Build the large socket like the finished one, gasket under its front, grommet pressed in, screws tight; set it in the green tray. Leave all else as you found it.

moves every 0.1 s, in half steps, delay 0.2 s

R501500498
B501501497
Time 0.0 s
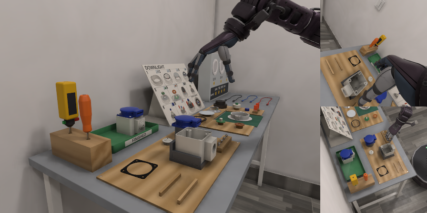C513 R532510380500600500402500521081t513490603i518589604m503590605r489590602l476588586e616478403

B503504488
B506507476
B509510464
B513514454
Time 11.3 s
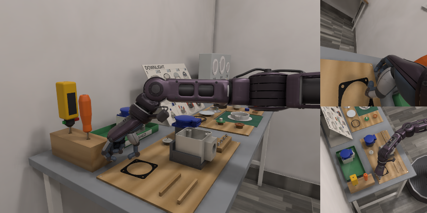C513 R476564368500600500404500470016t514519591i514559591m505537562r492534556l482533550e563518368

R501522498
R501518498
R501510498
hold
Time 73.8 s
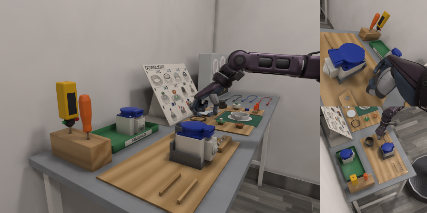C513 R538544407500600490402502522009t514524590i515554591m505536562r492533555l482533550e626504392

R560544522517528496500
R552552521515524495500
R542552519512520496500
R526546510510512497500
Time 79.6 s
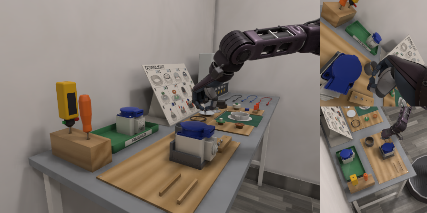C513 R528536394516598510437502578000t514529590i516546592m505536557r492534551l482534546e602480386

R419504450507532494500t501504498e376464416
R438508460506524496500m500501499r500501499l500500499e407484431
R468520477503514497500t501505498i501496498e444494452
R494530489503506499500t501504499i501497499e472496474
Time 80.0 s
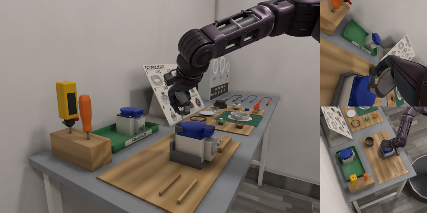C513 R512537385523597511457500590000t515529590i516546592m505537557r492535551l482534546e577472370

R507536498e490502492
R509534499
R507524498i500497498
hold
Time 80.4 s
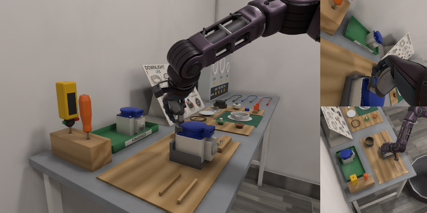C513 R512543384524596511459500591000t515529591i516546593m505537557r492535550l482534545e573472367

hold
hold
hold
R501502498
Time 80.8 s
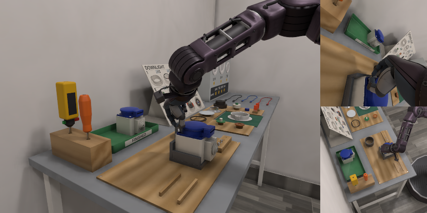C513 R512545384524597511459500591000t515529591i516546592m505537557r492535550l482534545e573473368

R502504501
R503504499
R503504499
R501506498
R501508498499500502500
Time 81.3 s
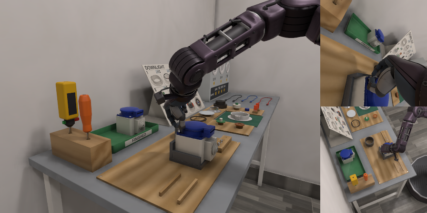C513 R512545384524597511459500591000t515529591i516546592m505537557r492535550l482534545e573473368

R501506498497500503500
R501504498496500505500
R503504499496500509500
R503504499495500513500
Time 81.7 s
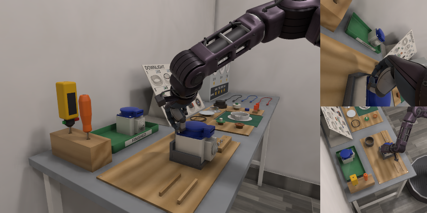C513 R513547385523597510459500591000t515529591i516546592m505537557r492535550l482534545e574474369

R504504500494500515500
R504504500494500515500
R503502499496500511500
Rt500504498i501497498m500500501l500500501
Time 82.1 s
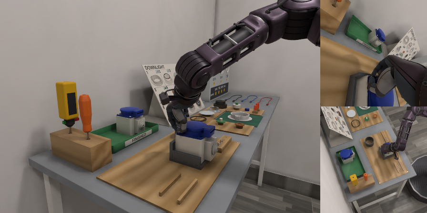C513 R513548385514599506459500591000t515529591i516546592m505537557r492535550l482534545e578474372

hold
hold
Rt500502499i500498499
Rt500500501i499500500m500500499l500500499
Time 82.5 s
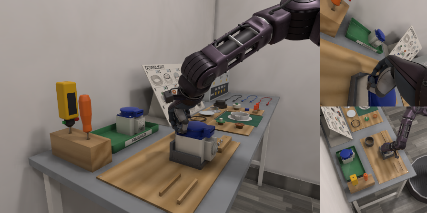C513 R513548385510599505459500591000t515528591i516545592m505537557r492535550l482534546e579474373

Rt500498500i499502500
Rt500496500i499505500
Rt499492499i499510500m500500501r500500501l500500501
Rt500496499m500500502r500499503l501499503
Rm500499504r500498503l501499503
Rt500501500m500500502r500499503l500500503
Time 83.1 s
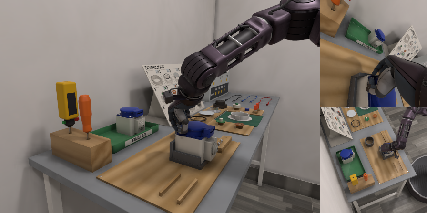C513 R513548385510599505459500591010t514523591i515553592m505537557r492535551l482534546e579474373

Rm500500503l500500501
Rm500500504r500500502l500500501
hold
Rm499500505
Rm499501505
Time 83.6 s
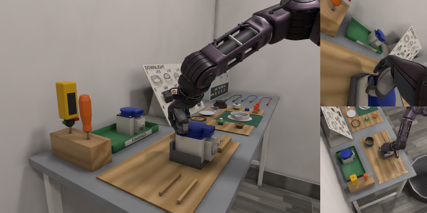C513 R513548384510599505459500591010t515523591i515556592m506536560r492534555l482533550e579474373

R500500500i500499500m500501504
R496490499t500503499i500497499m500501500r500500499
R494474500t500504499i500496499m500500498r500500497l500500498
R496452500501496498500l501500498e510474491
R504442506503490497500t500499500i500501500m500500501r500500501l500500501e522466494
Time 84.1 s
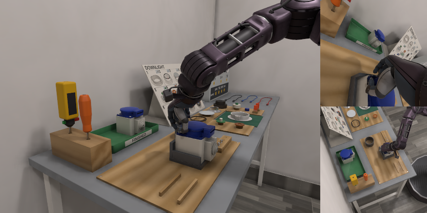C513 R512547384510599505459500591008t515525590i515554591m505536562r492534555l482533550e579473372

R525456519506480496500
R546482531507470492500e560492533
R558496538510464491500e575508545
R558500538510464491500
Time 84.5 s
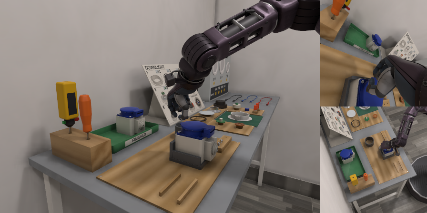C513 R515538387512599509451499587008t514525590i515554591m505536562r492534555l482533550e586468374

R558498538510464491500
R558498538510464491500
R558498538510462491500
R558500538510462491500e584520527
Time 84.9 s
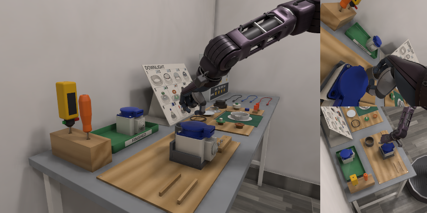C513 R527537396515597519430497572009t514524590i515554591m505536562r492534555l482533550e602470381

R559510536510464491500e580530525
R558526532510464491500e580542525
R553548523510468491500e568554523
R546568514509472493500e559568524
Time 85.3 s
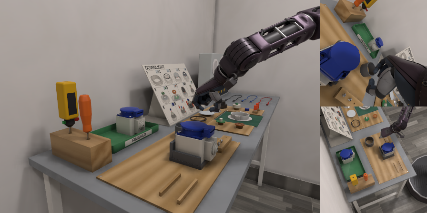C513 R539539404515595529414498551009t514524590i515554591m505536562r492534555l482533550e618475386

R538576507507476494500e546572520
R531570504506482496500
R522560500503488497500
R512546498
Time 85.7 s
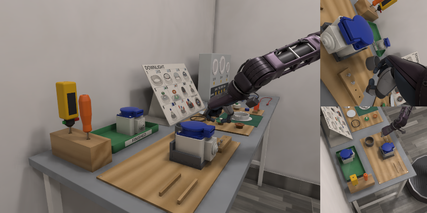C513 R548552407513592537406499534009t514524590i515554591m505536562r492534555l482533550e628488389

R503526499
R499510497
hold
hold
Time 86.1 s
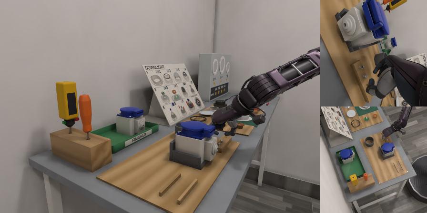C513 R550560407512592538405500530009t514524590i515554591m505536562r492534555l482533550e629492390

hold
R497506497
R496514494503500499500
R497520492
R497520492
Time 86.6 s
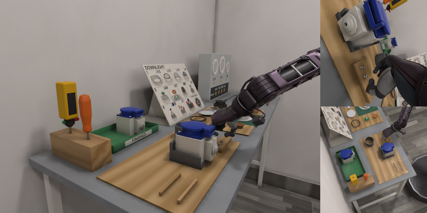C513 R550561407512592538405500531009t514524590i515554591m505536562r492534555l482533550e628493391

hold
R500504496
hold
hold
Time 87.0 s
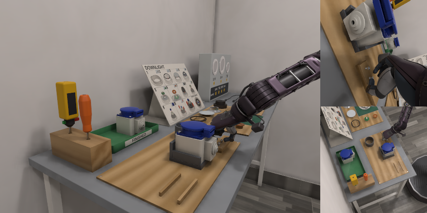C513 R549564406513591539405500531009t514524590i515554591m505536562r492534555l482533550e627494391

hold
Rt500504500i500496500
hold
Rt500504500i500495500
Ri500495500
Ri501495500
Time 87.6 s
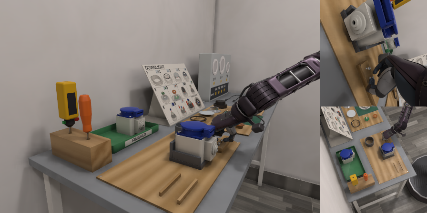C513 R549564406513591539405500531004t514528590i515551591m505536562r492534555l482533550e627495391

Rt500496500i501495500
Ri501495500
Rt500501500i500500499
Rt500505499i500499498m500500498r500500499l501500499
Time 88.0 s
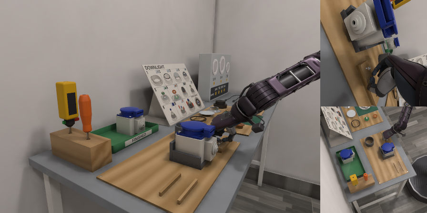C513 R549564406513591539405500531001t515527590i516545592m505536562r492534555l482533550e627495391

Rm500500497r500500497l501500498
Ri500498499
Rm500500497l500500498
Ri501497499r500500498l500500498
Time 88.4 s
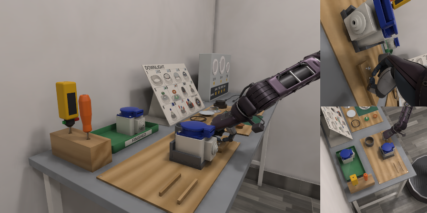C513 R549564406513591539405500531000t514528590i516545591m505536560r492534553l483533549e627495391

Rm500500498
Rt501504499m500500498r500501498l500501498
R501498498
R501488498
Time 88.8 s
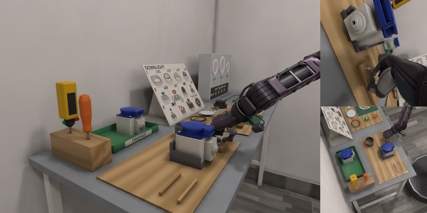C513 R549564406513591539405500530000t514528590i516545591m505536557r492534551l482533546e627495391

R499476497
R496460494
R494446489e501462492
R490424483503500499500
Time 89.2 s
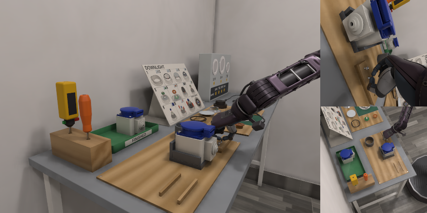C513 R549561406513591539405500531000t515529591i516545592m505536556r492534550l482534545e627492390

R484406476505500498500
R474402462506502496500
R463414447508502497500
R450446426512502496500e426444479
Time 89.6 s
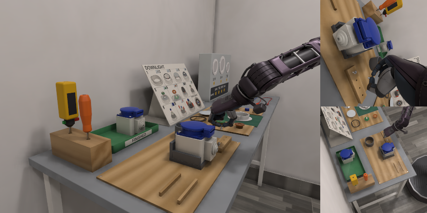C513 R547545403513590541405500531000t515529591i516545592m505536556r492534550l482534545e626481388

R438476411515502495500
R431496404516502493500e374458465
R432502406515502495500e368446441
R443506421514502497500e385446433
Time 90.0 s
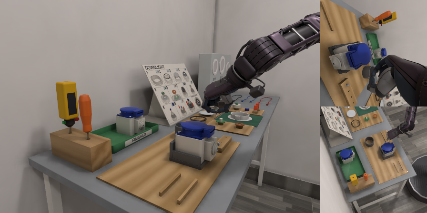C513 R537536388517586548405500532000t515529591i516545592m505536556r492534550l482534545e607472383

R457510440512502498500e412470446
R474520468
R486530492503500499500
R496536505
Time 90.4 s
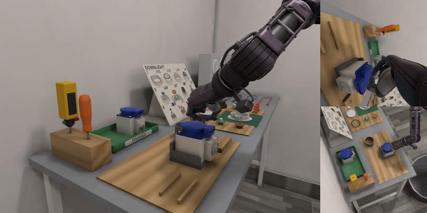C513 R526537374520581555406500534000t515529591i516545592m505536556r492534550l482534545e588465373

R498534506
R499522504
hold
hold
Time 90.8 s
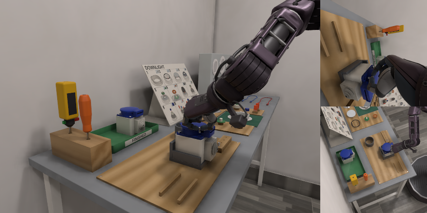C513 R525544375520581556406500533000t515529591i516545592m505536556r492534550l482534545e585470374

Ri500496498m500501500r499501499
hold
hold
R500502500500502500500
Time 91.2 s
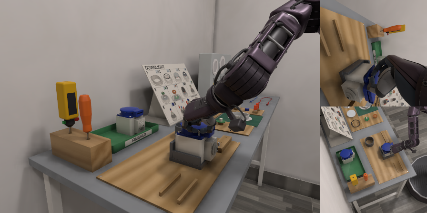C513 R525544375520581556406500533000t515529591i516545592m505537556r492535550l482534545e585470375

hold
R500504500
R501506498
R499508497
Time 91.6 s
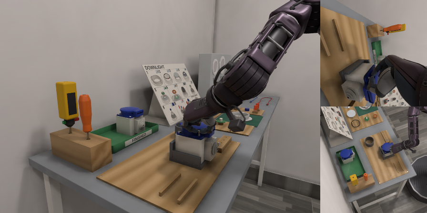C513 R525545376520581555406500534000t515528591i516545592m505537556r491535549l482534545e585470375

R499506497
R500506500497500501500
R500504500492500503500
R502504501490500504500
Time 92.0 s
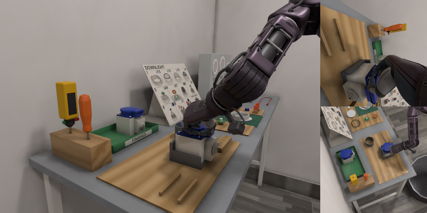C513 R525546376520581555406500534000t515528591i516545592m505537556r491535549l482534545e585471375

R502504501487500506500
R501504503484500507500
R501504503483500506500
R501502503488500504500
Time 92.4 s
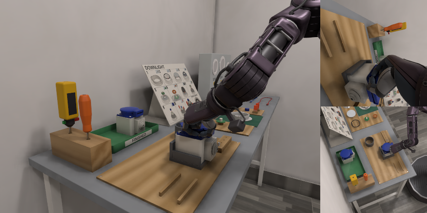C513 R525547376517586549406500534000t515528591i516545592m505537556r491535549l482534545e589473378

R500502500
hold
hold
R499500497506500496500
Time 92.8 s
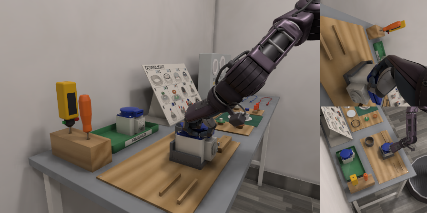C513 R525548376515589543406499534000t515528591i516545592m505537556r491535549l482534545e591474380

R500496496510500496500
R498496493510500496500e481486484
R498496493508500497500
R498500495505500498500
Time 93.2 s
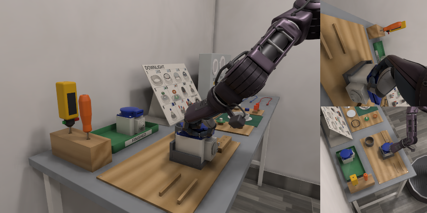C513 R525547376517587547406500534000t515528591i516545592m505537556r491535549l482534545e589473378

hold
R499504497497500501500
R500504500495500502500
R501502503492500503500
